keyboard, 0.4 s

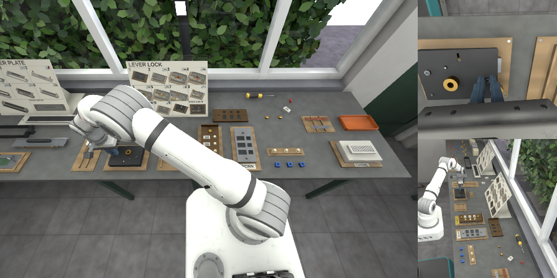R -459 693 367, 0 100 0, -100 0 -7, 10. Base. Camera 742, 0 84 54, 100 0 0

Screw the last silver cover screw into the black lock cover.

> e48 x10
